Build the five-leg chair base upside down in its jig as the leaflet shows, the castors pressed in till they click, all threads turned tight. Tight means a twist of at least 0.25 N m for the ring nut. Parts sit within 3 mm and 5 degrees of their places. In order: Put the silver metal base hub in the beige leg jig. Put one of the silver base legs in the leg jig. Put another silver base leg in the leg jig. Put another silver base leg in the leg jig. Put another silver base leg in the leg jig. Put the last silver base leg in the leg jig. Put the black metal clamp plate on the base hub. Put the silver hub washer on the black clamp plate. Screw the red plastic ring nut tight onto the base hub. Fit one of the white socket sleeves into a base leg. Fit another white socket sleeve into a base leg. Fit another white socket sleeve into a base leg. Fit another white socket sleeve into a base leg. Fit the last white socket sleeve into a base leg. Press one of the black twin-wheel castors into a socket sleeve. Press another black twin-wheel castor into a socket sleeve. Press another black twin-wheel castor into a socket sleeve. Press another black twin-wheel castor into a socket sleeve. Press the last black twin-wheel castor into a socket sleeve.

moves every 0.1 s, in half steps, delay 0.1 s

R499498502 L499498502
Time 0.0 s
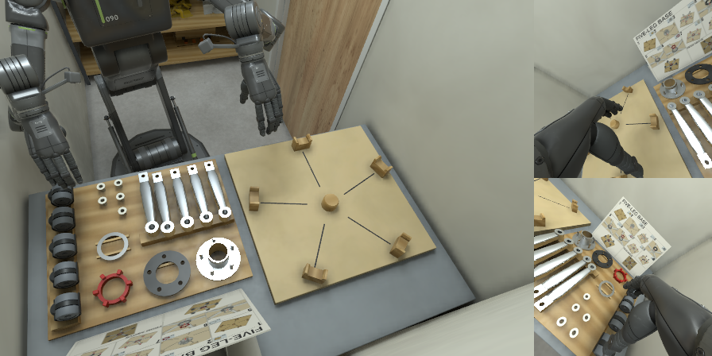C557 R400683368500600500550500414096t515488623i521606624m504606625r487607622l472604602e352698416 L511662399500600500450500586096t515512623i521394624m504394625r487393622l472396602e516657484

R510498513497492501500e494500499
R527500527492480503500e481498498
R546502544487466505500e467492495
R560502559482456507500e456482490
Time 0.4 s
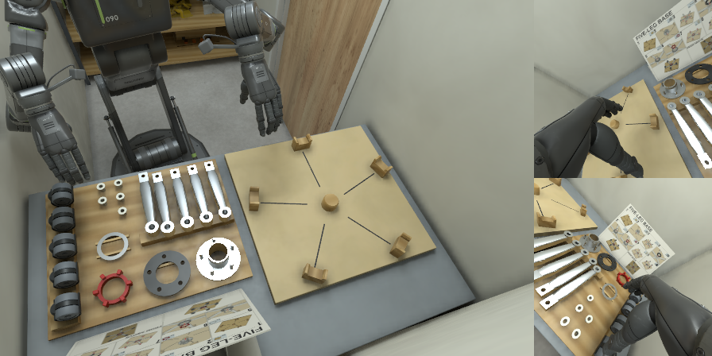C557 R404684371498600496559498419096t515488623i521606624m504606625r487607622l472604602e351698416 L511662399500600500450500586096t515512623i521394624m504394625r487393622l472396602e516657484

R566506574481446509500e453472484
R564512584482442512500e470476485
R487502490504506495500e509506504 L487496494
hold
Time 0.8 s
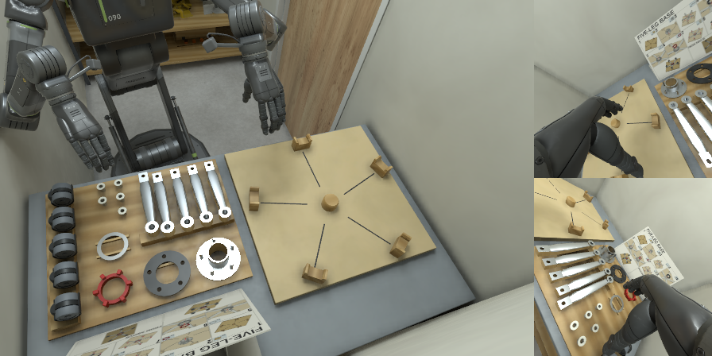C557 R412684379497599488572494431096t515488623i521606624m504606625r488607622l472604602e345695414 L512662400500600500450500586096t515512623i521394624m504394625r487393622l472396602e517657484

hold
R497496501
hold
B501503500
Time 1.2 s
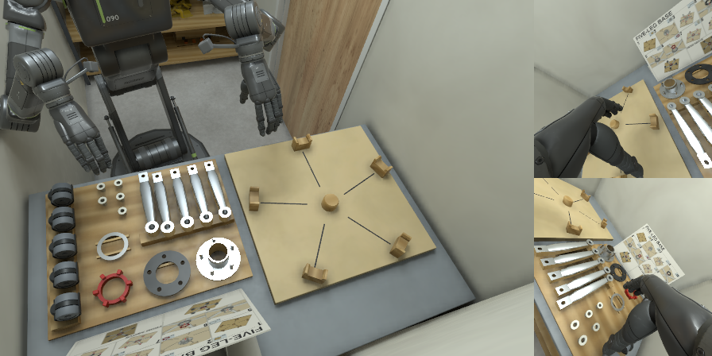C557 R411685378498599490571495430096t515488623i521606624m504606625r488607622l472604602e346696415 L510662399500600500450500586096t515512623i521394624m504394625r487393622l472396602e516657483

B505513500
B511527500
B517539500
B519544500
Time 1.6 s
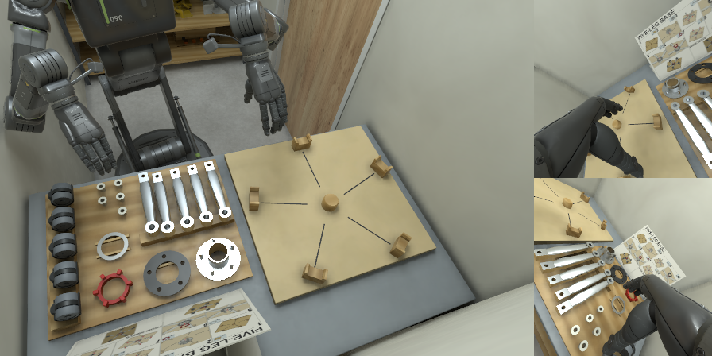C557 R417685378499600490571494430096t515488623i521606624m504606625r488607622l472604602e352696415 L516661400501600500450500586096t515512623i521394624m504394625r487393622l472396602e522657484

L514502504 B517540500
B511527499
B505511498
B502503493
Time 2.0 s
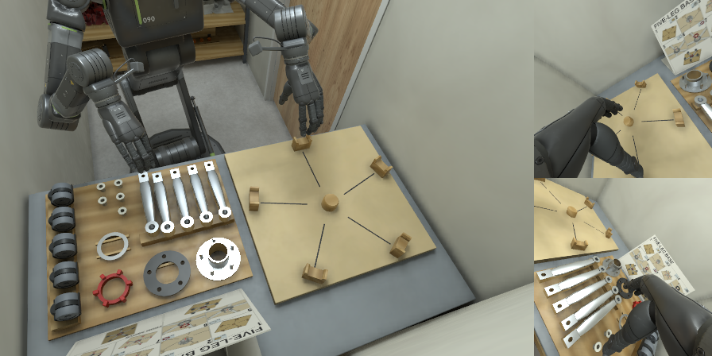C557 R437684381497599490571495430096t515488623i521606624m504606625r488607622l472604602e369696418 L537663402499600500450499586096t515512623i521394624m504394625r487393622l472396602e539657486

B503504482
B507510468
B511516456
B514520447
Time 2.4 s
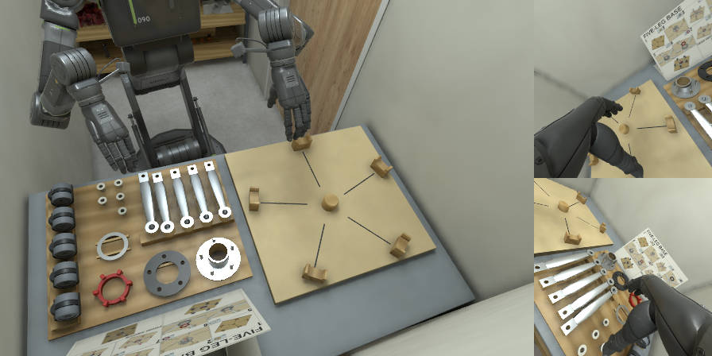C557 R427685380498600490566494425096t515488623i521606624m504606625r488607622l472604602e367696421 L528661394501600500456500590096t515512623i521394624m504394625r487393622l472396602e541657480

B516523439
B518525432
B520527426
B520527423
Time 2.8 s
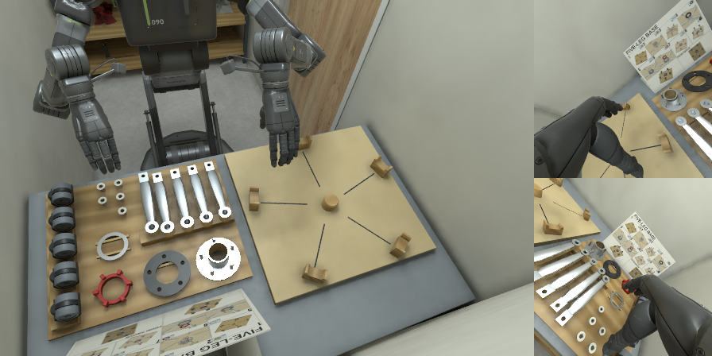C557 R417685380495599491550495414096t515488623i521606624m504606625r488607622l472604602e365696431 L519662375500600500474500596096t515512623i521394624m504394625r487393622l472396602e546657458

B520527423
B520527424
B519526428
B518524434
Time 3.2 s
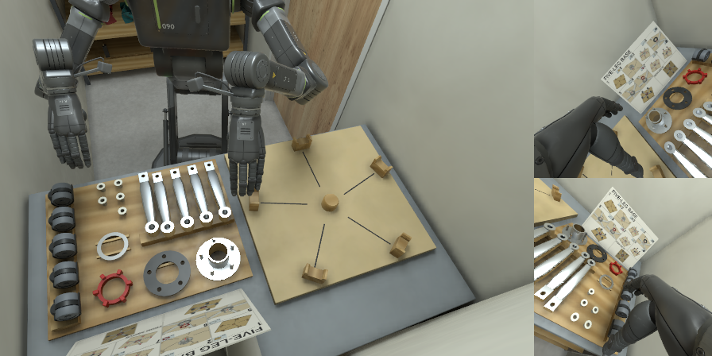C557 R401685383493599493527495404096t515488623i521606624m504606625r488607622l472604602e363696448 L497662353500600500499500600096t515512623i521394624m504394625r487393622l472396602e544657423

B515521442
B513517451
B510513461
B507510473
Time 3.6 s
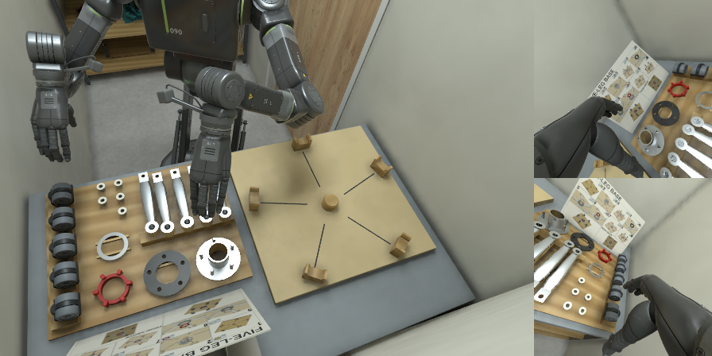C557 R392685387492599494513495401096t515488623i521606624m504606625r488607622l472604602e363696455 L484662343500600500513500599096t515512623i521394624m504394625r487393622l472396602e540657408

B503505486
hold
hold
hold
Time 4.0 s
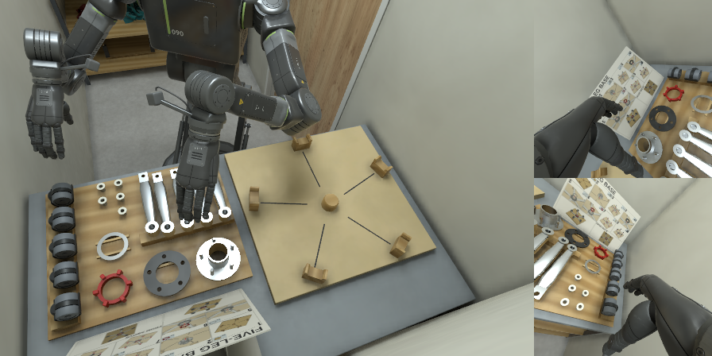C557 R390685388492599494509495401096t515488623i521606624m504606625r488607622l472604602e364696458 L480662341500600500517500599096t515512623i521394624m504394625r487393622l472396602e538657402

hold
hold
hold
hold
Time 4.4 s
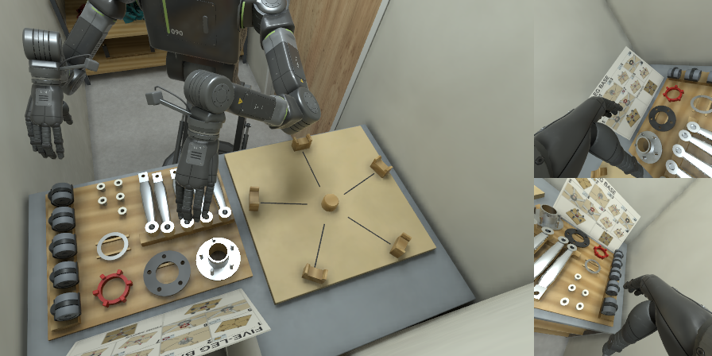C557 R390685388492599494509495401096t515488623i521606624m504606625r488607622l472604602e364696458 L479662341500600500517500599096t515512623i521394624m504394625r487393622l472396602e538657402

hold
R488516517505504493500e475498526
R476538531510510487500e451494557
R461558544512516481500e450504581
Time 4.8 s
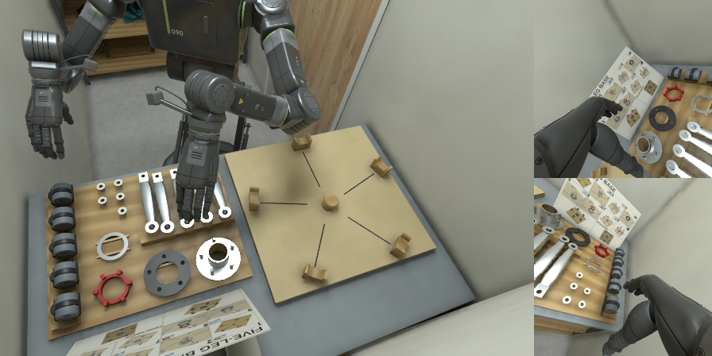C557 R388687390495600497507497400096t515488623i521606624m504606625r488607622l472604602e362696460 L480662341500600500517500599096t515512623i521394624m504394625r487393622l472396602e538657402

R455574553517522477500e472520590
R455588554520528474500
R455598553523532473500
R462606551524534475500
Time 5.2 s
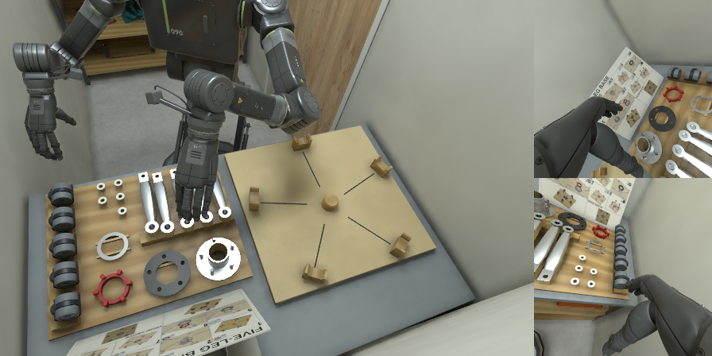C557 R378707403516598511487513402096t515488623i521606624m504606625r488607622l472604602e355701483 L479662341500600500517500599096t515512623i521394624m504394625r487393622l472396602e538657402

R468606549523534477500
R475608548524534480500
R479612548526534481500
R486612548524534484500
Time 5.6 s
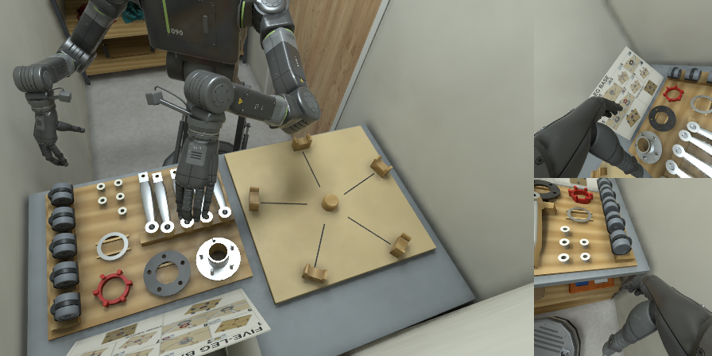C557 R373731413536591522467534412096t515488623i521606624m504606625r488607622l472604602e360707497 L479662341500600500517500599096t515512623i521394624m504394625r487393622l472396602e538657402

R494610550523532486500
R499610552524530489500
R504610556524530491500
R509608559525528493500
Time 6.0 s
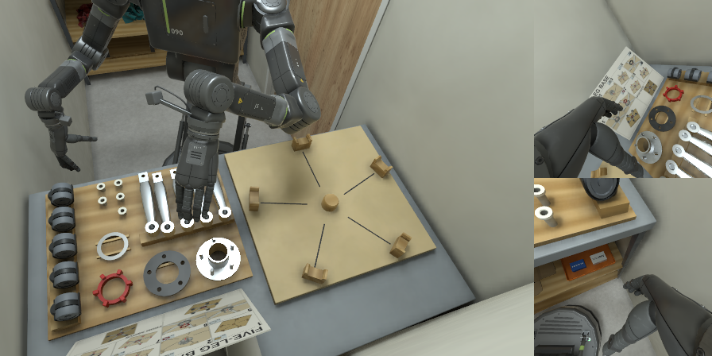C557 R372755424550582527452553430096t515488623i521606624m504606625r488607622l472604602e368711507 L479662341500600500517500599096t515512623i521394624m504394625r487393622l472396602e538657402

R513604560525526493500
R518604564524524495500
R523600567523522497500
R528596571523520497500
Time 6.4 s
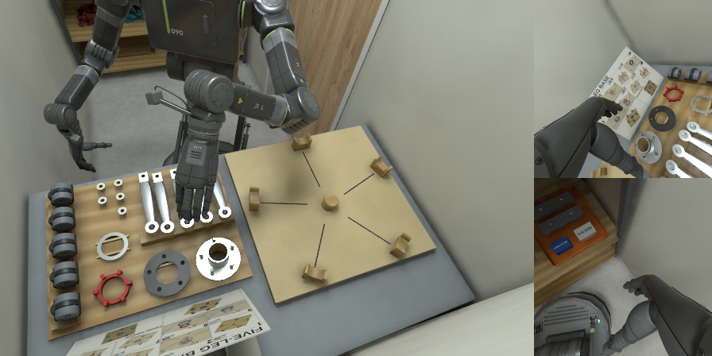C557 R375775436558575531445565448096t515488623i521606624m504606625r488607622l472604602e373714511 L479662341500600500517500599096t515512623i521394624m504394625r487393622l472396602e538657402

R530592572522520499500
R534590578524518500500
R537586580523516501500
R541580581523514503500
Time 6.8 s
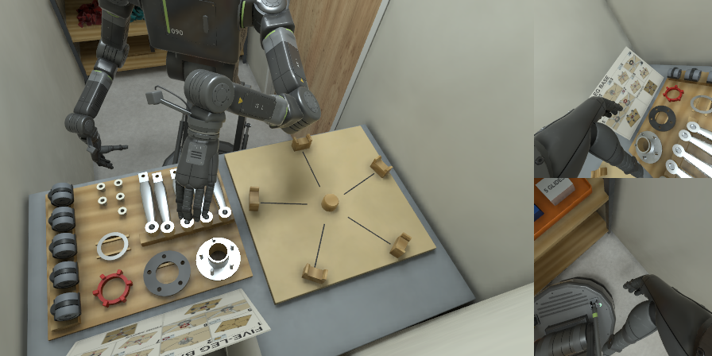C557 R382795452564568535440573468096t515488623i521606624m504606625r488607622l472604602e381716516 L479662341500600500517500599096t515512623i521394624m504394625r487393622l472396602e538657402

R546578585523512503500
R547572588523510503500
R550566590521508502500
R552560590521506502500
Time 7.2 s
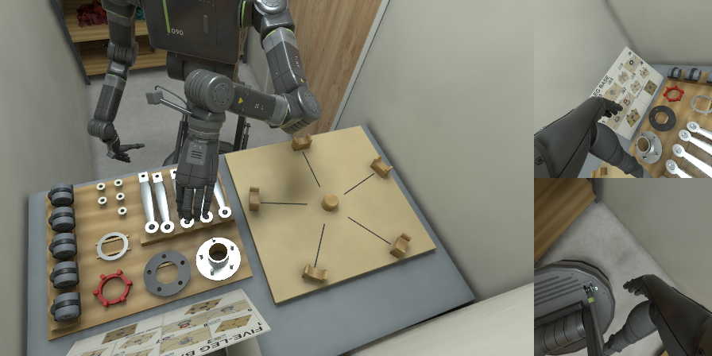C557 R391811471566563541436576486096t515488623i521606624m504606625r488607622l472604602e389718519 L479662341500600500517500599096t515512623i521394624m504394625r487393622l472396602e538657402

R553556593520504504500
R555552594520504504500e522502514
R555548594520502504500e517500512
R553540593518500504500e511498509
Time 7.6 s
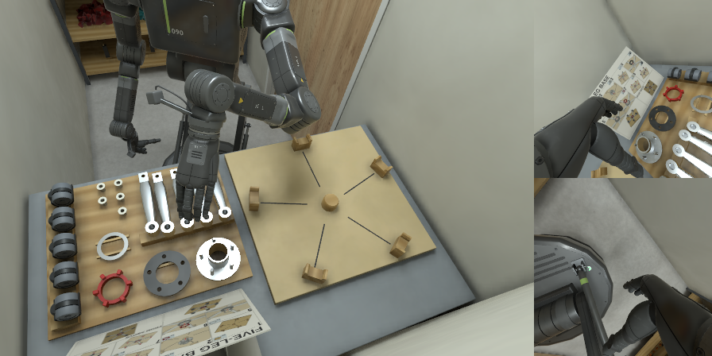C557 R404824494566557549434575501096t515488623i521606624m504606625r488607622l472604602e396719523 L480662341500600500517500599096t515512623i521394624m504394625r487393622l472396602e538657401

R553532589515498505500e509498508
R543524576514498504500
R532518556510500502500
R518508530506500502500
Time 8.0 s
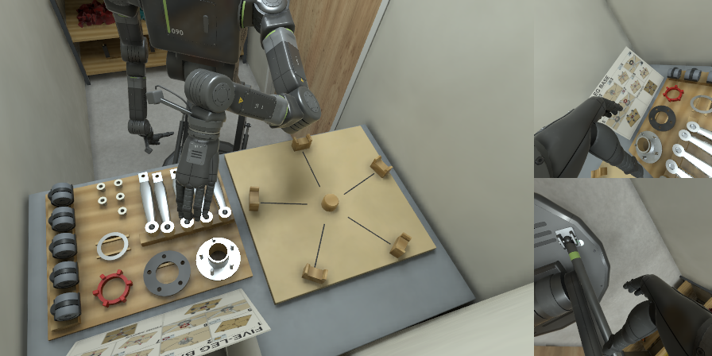C557 R414830511564554555432573508096t515488623i521606624m504606625r488607622l472604602e399718524 L479661341500600500517500599096t515512623i521394624m504394625r487393622l472396602e538657402

R507502509
hold
hold
hold
hold
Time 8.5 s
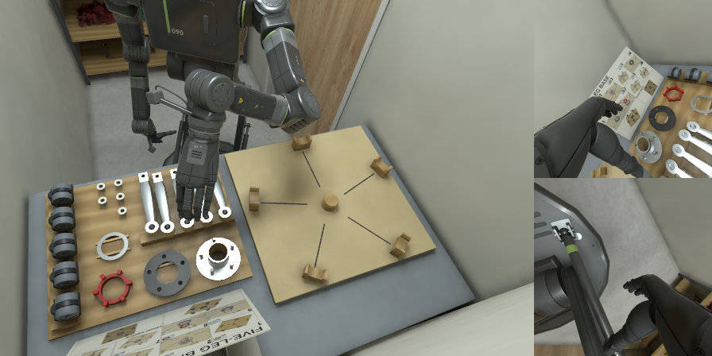C557 R414831512564554555431572508096t515488623i521606624m504606625r488607622l472604602e400718524 L480661341500600500517500599096t515512623i521394624m504394625r487393622l472396602e538657402

hold
R499498497
hold
hold
R499498502
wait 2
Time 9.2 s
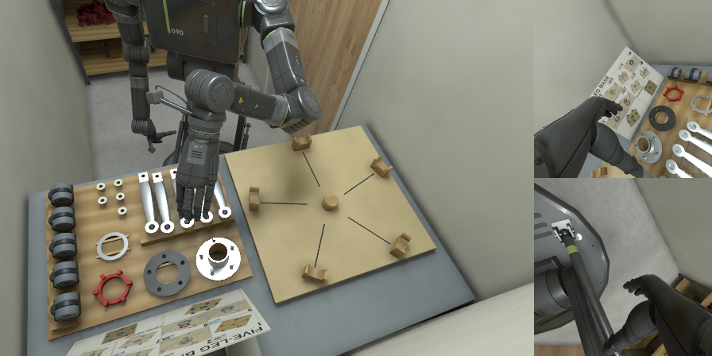C557 R414830512564554555431572508096t515488623i521606624m504606625r488607622l472604602e400718524 L480661341500600500517500599096t515512623i521394624m504394625r487393622l472396602e538657402

Li501500500r500508501l500501501
Li502500500m501500500r500538496l502520507
Lm502500500r502562471l505552498
Li502500500r502551451l507561471
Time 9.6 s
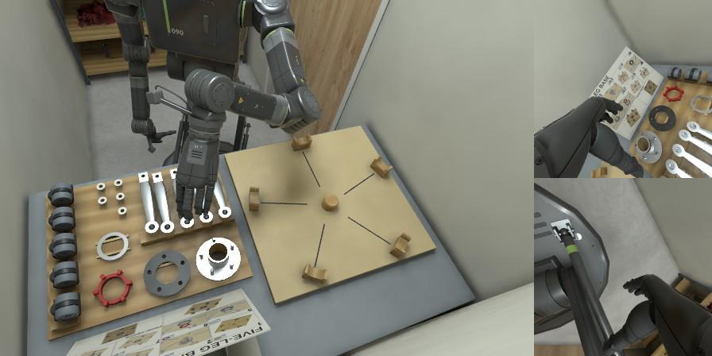C557 R414830512564554555431572508096t515488623i521606624m504606625r488607622l472604602e400718524 L480661341500600500517500599096t515512623i523395624m505394625r487422620l473410608e538657402

Lr503523453l505538452
Ll502511465
Ll500499484
Lr500500498
